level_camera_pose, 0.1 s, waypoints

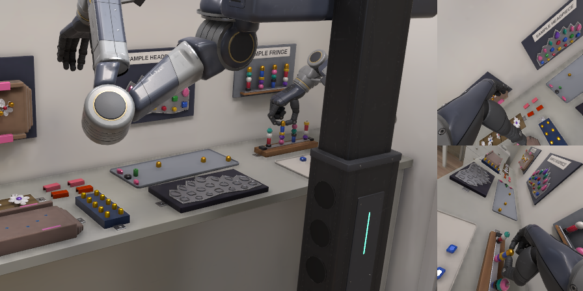R 229 532 1854, -5 100 -2, -95 -5 -32, 6, tips 17 30 106, 18 59 107, 6 43 74, -10 40 66, -21 39 59. L -285 285 1378, 0 100 0, 57 0 -82, 96, tips 15 12 123, 21 -106 124, 4 -106 125, -13 -107 122, -28 -104 102. Base. Camera 1434, 2 31 95, 100 -6 0
R557633714495600498405495468006t500500500i500500500m500500500r500500500l500500500 L429571595500600500557500418096t500500500i500500500m500500500r500500500l500500500 B500500500

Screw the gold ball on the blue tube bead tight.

R558633714495600501405495531000t501506498i501494497m500500496r500500496l500500497 L429571594500600500557500418096
